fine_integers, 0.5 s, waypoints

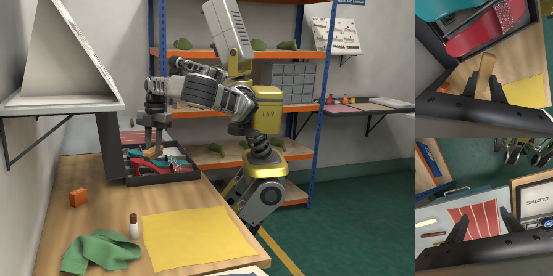R 336 -332 182, 9 3 -99, -30 95 0, 70. L 347 245 153, 5 11 -99, -92 39 0, 27. Base. Camera 172 1336 531, -1 -95 -30, -100 0 2
33571,-33185,18175,-4593,30085,304,6996,34690,24537,15327,-16755,25379,989,2692,0,0,0

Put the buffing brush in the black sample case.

33564,-33211,18143,-4592,30086,311,6996,27956,14171,18259,-20439,22750,1178,1693,-13,-1,1
